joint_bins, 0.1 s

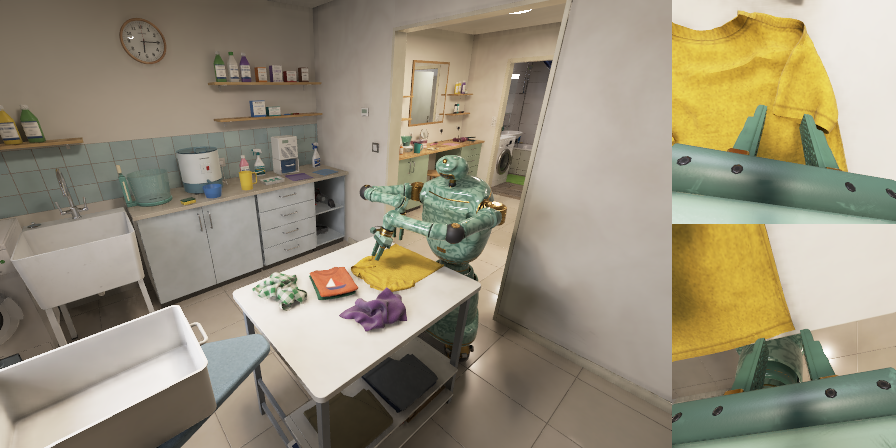R joints 105 44 -85 137 -127 115 53, 383 -150 863, 1 -1 -100, 2 -100 1, 38. L joints 101 2 -82 72 -143 96 18, 638 -59 866, 35 -14 -93, -38 -93 0, 40. Torso joints 182. Base. Camera 1607 931 1637, -54 -74 -40, -80 60 -2

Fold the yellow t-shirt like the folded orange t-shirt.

126 128 126 128 126 126 128 89 127 127 128 127 127 126 128 92 128 128 128 128
